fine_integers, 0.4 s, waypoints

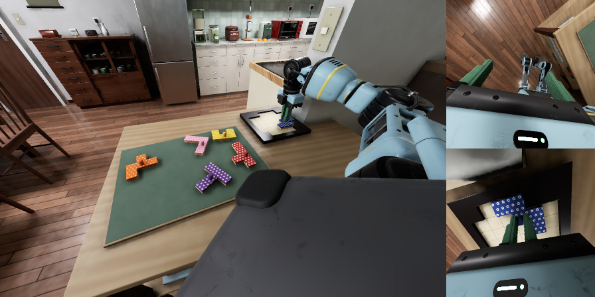R 312 -729 39, -5 -5 -100, -77 63 0, 14. L 361 246 287, 0 0 -100, 0 -100 0, 110. Base. Head -55 42. Camera 199 -69 391, 43 -61 -67, -82 -57 0
31240,-72926,3890,13184,-27771,439,1365,36067,24575,28700,31401,20,-21,11000,0,0,0,-9610,7316

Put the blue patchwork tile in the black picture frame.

31232,-72923,3698,13187,-27779,446,2865,36037,24569,28718,31401,21,-21,11000,-46,-34,-3,-9608,7315
